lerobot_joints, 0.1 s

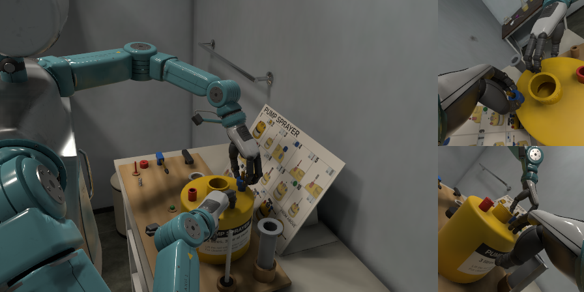R joints 31 44 -58 132 -1 -44 47, 426 -45 151, 44 34 -83, 65 52 55, 70, tips 15 4 124, 24 89 126, 7 89 125. L joints 98 29 -98 90 101 -47 -16, 517 36 199, 0 1 -100, -32 95 1, 22, tips 14 -28 124, 24 -65 125, 6 -66 125. Torso joints 327. Base. Camera 143 -644 696, 36 81 -47, 92 -39 5
{"right_j1.pos": 30.7, "right_j2.pos": 43.6, "right_j3.pos": -58.3, "right_j4.pos": 132.2, "right_j5.pos": -1.1, "right_j6.pos": -44.3, "right_j7.pos": 47.1, "right_grip.pos": 73, "right_thumb_x.pos": 15.1, "right_thumb_y.pos": 4.2, "right_thumb_z.pos": 124.3, "right_index_x.pos": 23.7, "right_index_y.pos": 89.3, "right_index_z.pos": 125.7, "right_middle_x.pos": 6.7, "right_middle_y.pos": 89.1, "right_middle_z.pos": 125.1, "left_j1.pos": 97.7, "left_j2.pos": 29.4, "left_j3.pos": -97.9, "left_j4.pos": 89.6, "left_j5.pos": 100.7, "left_j6.pos": -47.1, "left_j7.pos": -15.8, "left_grip.pos": 23, "left_thumb_x.pos": 14.2, "left_thumb_y.pos": -28.4, "left_thumb_z.pos": 123.7, "left_index_x.pos": 24.3, "left_index_y.pos": -65.2, "left_index_z.pos": 125.0, "left_middle_x.pos": 6.0, "left_middle_y.pos": -66.4, "left_middle_z.pos": 125.3, "t1.pos": 327.1, "forward.pos": 0.0, "left.pos": 0.0, "turn_left.pos": 0.0}

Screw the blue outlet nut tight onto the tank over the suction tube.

{"right_j1.pos": 31.2, "right_j2.pos": 43.6, "right_j3.pos": -59.0, "right_j4.pos": 131.5, "right_j5.pos": 0.4, "right_j6.pos": -45.2, "right_j7.pos": 46.7, "right_grip.pos": 58, "right_thumb_x.pos": 15.4, "right_thumb_y.pos": 4.5, "right_thumb_z.pos": 124.0, "right_index_x.pos": 23.7, "right_index_y.pos": 89.0, "right_index_z.pos": 125.8, "right_middle_x.pos": 5.5, "right_middle_y.pos": 75.7, "right_middle_z.pos": 125.1, "left_j1.pos": 89.2, "left_j2.pos": 24.2, "left_j3.pos": -84.3, "left_j4.pos": 75.9, "left_j5.pos": 109.5, "left_j6.pos": -65.0, "left_j7.pos": -48.5, "left_grip.pos": 8, "left_thumb_x.pos": 15.9, "left_thumb_y.pos": -46.5, "left_thumb_z.pos": 118.1, "left_index_x.pos": 22.6, "left_index_y.pos": -55.6, "left_index_z.pos": 122.0, "left_middle_x.pos": 5.9, "left_middle_y.pos": -57.8, "left_middle_z.pos": 121.8, "t1.pos": 326.0, "forward.pos": -0.2, "left.pos": 0.1, "turn_left.pos": 0.0}
